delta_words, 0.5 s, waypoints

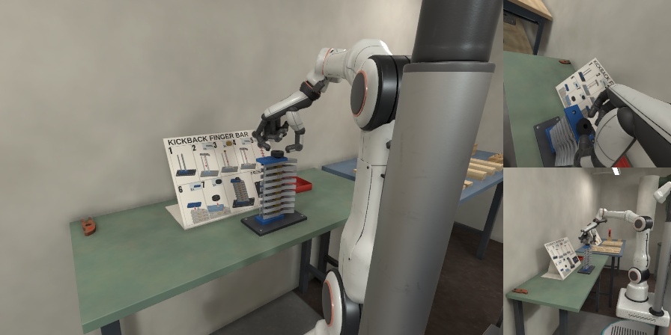R 86 213 838, 0 100 1, -94 -1 35, 27, tips 23 32 154, 24 100 156, 9 62 105, -14 57 94, -31 56 85. Base. Camera 451, 1 30 95, 100 -2 0

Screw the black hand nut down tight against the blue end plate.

R down 16 tipaway 0 close 1t500500500i500500500m500500500r500499500l500500500 B500500500
